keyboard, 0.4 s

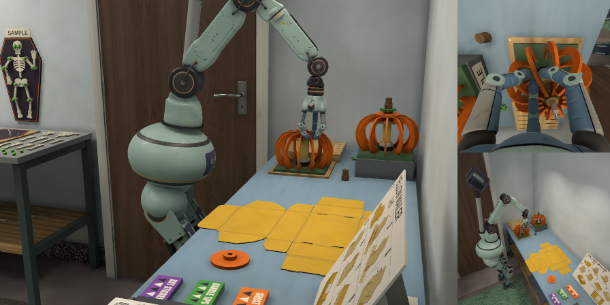R 303 382 1824, -5 100 -4, -68 -1 74, 15, tips 0 -15 145, 16 9 146, -12 6 145. Base. Camera 1307, 0 24 97, 100 1 0

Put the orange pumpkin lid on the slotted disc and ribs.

> d2 r41 w1 z6 thumb 0 -1 0 index -1 -1 1 middle 1 0 1
